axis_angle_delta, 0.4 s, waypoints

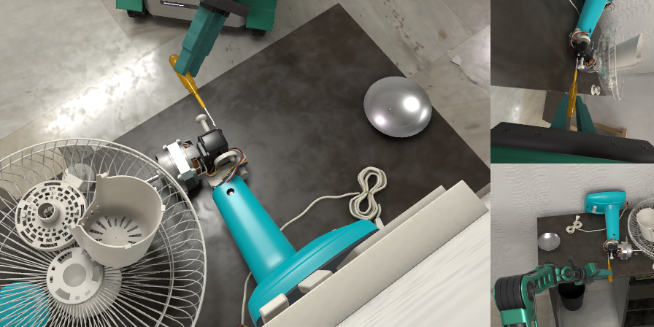R 938 182 55, 74 -33 -58, 41 -46 79, 17. Camera 1404 372 901, -34 -6 -94, -17 98 0

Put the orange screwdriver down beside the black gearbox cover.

position: 0.4 -0.4 0.5; rotation: 0.78 0.63 -0.01 37.5; gripper: 0.0
